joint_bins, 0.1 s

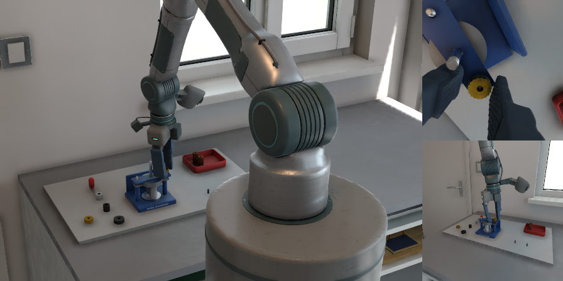R joints -2 56 98 -17 21 153, 618 -9 107, 11 -10 -99, 69 -71 15, 32. Torso joints 370. Base. Camera -915 680 977, 80 -43 -43, -47 -88 1

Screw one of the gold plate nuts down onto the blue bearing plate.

129 128 129 141 124 78 106 128 128 128 128
